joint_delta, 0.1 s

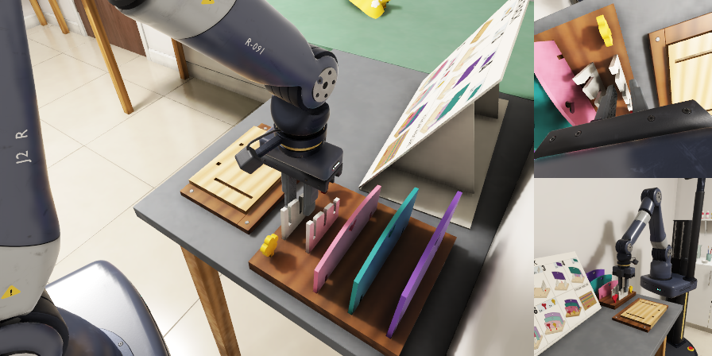R joints -10 32 102 0 46 -10, 445 71 67, 0 0 -100, -33 94 0, 24. Torso joints 466. Camera 201 -254 516, 36 62 -70, 83 -55 -6

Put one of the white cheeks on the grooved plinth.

R500514505501479500500
